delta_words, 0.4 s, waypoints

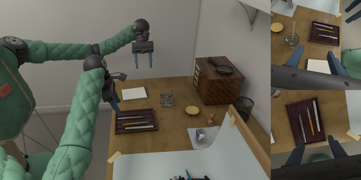R -108 541 668, 31 95 2, 7 0 -100, 60. L 17 478 905, 2 73 -68, -100 0 -3, 59. Camera 686, -3 57 82, 100 6 0

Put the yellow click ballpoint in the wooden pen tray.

done
